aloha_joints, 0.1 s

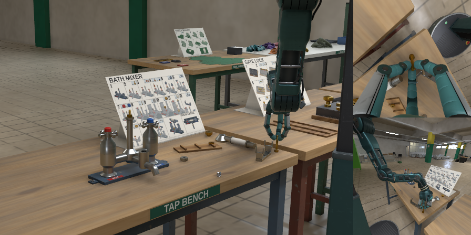R joints 69 16 85 -12 -63 -161, 223 -434 923, 0 0 -100, -7 100 0, 7, tips 0 -11 153, 12 7 152, -10 6 153. Torso joints 825. Base. Camera -269 1492 1465, 42 -88 -24, -90 -43 1
[1.207, 0.273, 1.484, -0.213, -1.093, -2.813, 0.05, 0.000, -0.011, 0.153, 0.012, 0.007, 0.152, -0.010, 0.006, 0.153, 0.825, 0.000, 0.000, 0.000]

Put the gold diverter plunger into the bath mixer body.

[1.207, 0.274, 1.484, -0.213, -1.093, -2.813, 0.00, 0.000, -0.008, 0.153, 0.009, 0.005, 0.152, -0.007, 0.004, 0.153, 0.825, 0.000, 0.000, 0.000]
